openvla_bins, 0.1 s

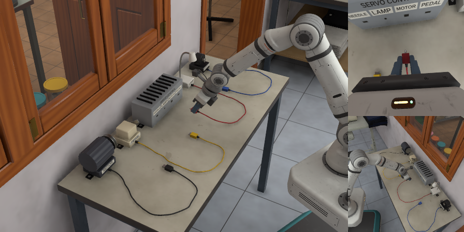R 92 -31 1874, -38 56 74, 54 -51 67, 19. Camera 1925, -1 -80 -60

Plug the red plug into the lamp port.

112 129 126 128 125 127 0
